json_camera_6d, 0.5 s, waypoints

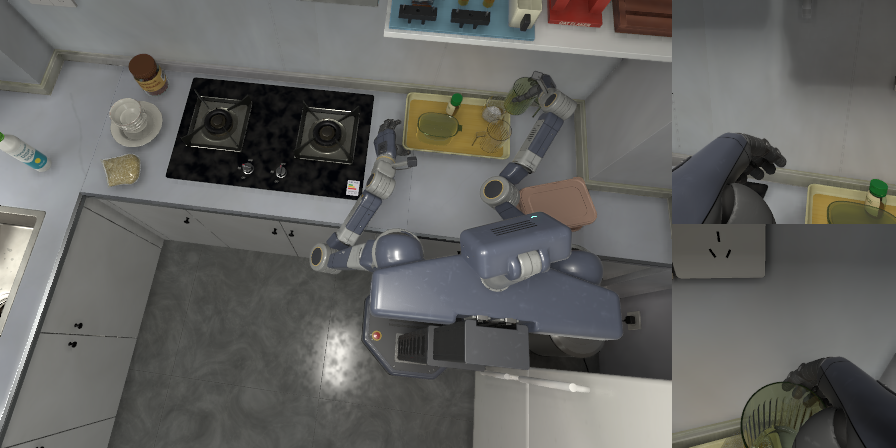R 643 -457 1380, -35 -10 93, 66 -73 16, 80, tips 15 1 125, 21 97 125, 4 96 125, -13 93 122, -27 94 107. L 215 -280 1304, 57 -28 77, 37 93 7, 85, tips 15 3 124, 21 -96 125, 4 -97 125, -12 -98 122, -27 -96 107. Base. Camera 1422, -3 -30 -95
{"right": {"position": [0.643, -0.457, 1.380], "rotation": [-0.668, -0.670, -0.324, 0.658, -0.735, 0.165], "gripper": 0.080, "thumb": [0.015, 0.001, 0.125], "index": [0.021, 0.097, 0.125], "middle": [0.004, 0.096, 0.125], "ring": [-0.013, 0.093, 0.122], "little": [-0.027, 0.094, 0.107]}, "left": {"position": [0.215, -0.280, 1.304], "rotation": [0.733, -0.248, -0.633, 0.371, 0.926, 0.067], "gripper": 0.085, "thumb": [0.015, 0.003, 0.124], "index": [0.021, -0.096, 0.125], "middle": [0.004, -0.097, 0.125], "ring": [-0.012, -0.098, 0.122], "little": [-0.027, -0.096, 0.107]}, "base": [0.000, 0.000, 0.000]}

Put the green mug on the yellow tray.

{"right": {"position": [0.521, -0.466, 1.338], "rotation": [-0.829, -0.371, -0.418, 0.295, -0.926, 0.236], "gripper": 0.066, "thumb": [0.016, 0.021, 0.125], "index": [0.021, 0.084, 0.127], "middle": [0.004, 0.091, 0.125], "ring": [-0.013, 0.092, 0.122], "little": [-0.028, 0.094, 0.108]}, "left": {"position": [0.215, -0.280, 1.304], "rotation": [0.733, -0.247, -0.633, 0.370, 0.926, 0.067], "gripper": 0.084, "thumb": [0.015, 0.003, 0.124], "index": [0.021, -0.096, 0.126], "middle": [0.003, -0.097, 0.125], "ring": [-0.012, -0.098, 0.122], "little": [-0.028, -0.097, 0.106]}, "base": [0.000, 0.000, 0.000]}
